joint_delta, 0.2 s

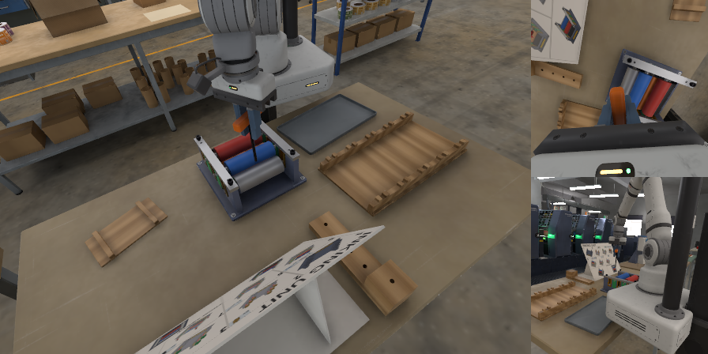R joints 24 17 118 0 45 30, 463 -178 224, 0 1 -100, -81 -58 0, 17. Torso joints 603. Base. Camera 893 -272 552, -66 17 -73, 35 93 -9

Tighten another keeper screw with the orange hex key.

R540530453497518198483 B500500500
